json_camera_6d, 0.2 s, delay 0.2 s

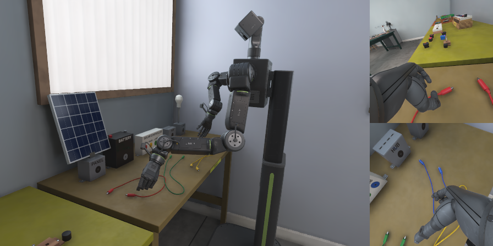R 88 57 1441, -63 71 -33, 14 52 84, 81, tips 13 -10 103, 18 89 104, 3 90 105, -11 90 102, -24 88 86. L -183 256 874, -49 85 17, -1 -21 98, 12, tips 14 -22 91, 14 -57 92, 5 -37 62, -8 -34 56, -18 -33 50. Base. Camera 477, 4 -98 -21
{"right": {"position": [0.088, 0.057, 1.441], "rotation": [-0.768, -0.479, 0.426, 0.141, 0.523, 0.841], "gripper": 0.081, "thumb": [0.013, -0.010, 0.103], "index": [0.018, 0.089, 0.104], "middle": [0.003, 0.090, 0.105], "ring": [-0.011, 0.090, 0.102], "little": [-0.024, 0.088, 0.086]}, "left": {"position": [-0.183, 0.256, 0.874], "rotation": [-0.869, -0.481, -0.113, -0.014, -0.206, 0.978], "gripper": 0.012, "thumb": [0.014, -0.022, 0.091], "index": [0.014, -0.057, 0.092], "middle": [0.005, -0.037, 0.062], "ring": [-0.008, -0.034, 0.056], "little": [-0.018, -0.033, 0.050]}, "base": [0.000, 0.000, 0.000]}

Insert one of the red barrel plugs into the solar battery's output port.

{"right": {"position": [0.089, 0.057, 1.441], "rotation": [-0.768, -0.478, 0.426, 0.141, 0.523, 0.841], "gripper": 0.081, "thumb": [0.013, -0.010, 0.103], "index": [0.018, 0.089, 0.104], "middle": [0.003, 0.090, 0.105], "ring": [-0.011, 0.090, 0.102], "little": [-0.024, 0.088, 0.086]}, "left": {"position": [-0.183, 0.262, 0.877], "rotation": [-0.870, -0.481, -0.112, -0.013, -0.205, 0.979], "gripper": 0.012, "thumb": [0.014, -0.022, 0.091], "index": [0.014, -0.056, 0.092], "middle": [0.005, -0.037, 0.062], "ring": [-0.008, -0.034, 0.056], "little": [-0.018, -0.033, 0.050]}, "base": [0.000, 0.000, 0.000]}
